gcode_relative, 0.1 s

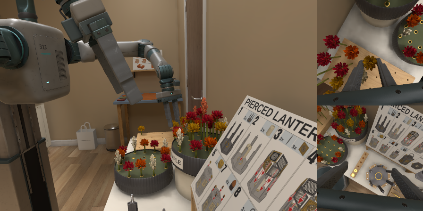R 515 -390 417, 34 16 -93, 43 -90 0, 128. L 613 137 165, 15 -16 -98, -74 -67 0, 38. Base. Camera 613 -779 475, -8 97 -23, 100 7 -5

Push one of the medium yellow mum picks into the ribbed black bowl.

T2 G91 G1 X-7.5 Y-10.0 Z16.2 A0.0 B0.0 C0.0 S32.3
